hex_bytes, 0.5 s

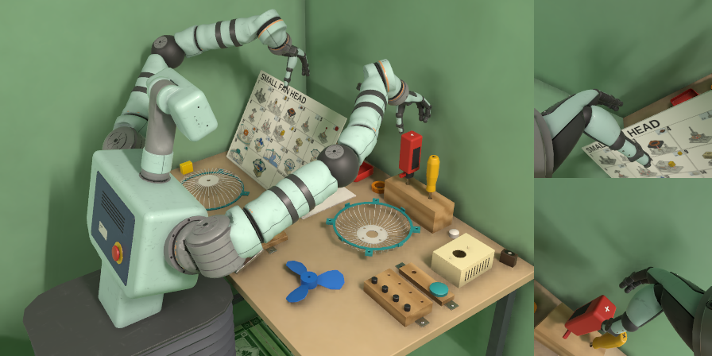R 339 748 1408, 15 99 4, 85 -15 50, 60, tips 13 3 104, 20 75 106, 5 76 105. L 49 694 1604, 0 100 0, -61 0 -79, 81, tips 13 10 103, 18 -89 104, 3 -90 105. Base. Camera 1006, -3 54 84, 100 5 0

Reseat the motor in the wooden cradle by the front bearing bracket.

80B80C7FF8007FE80041B8008008008008008008008008007FA7FD80080080180000080080080080080080080080080053072F800
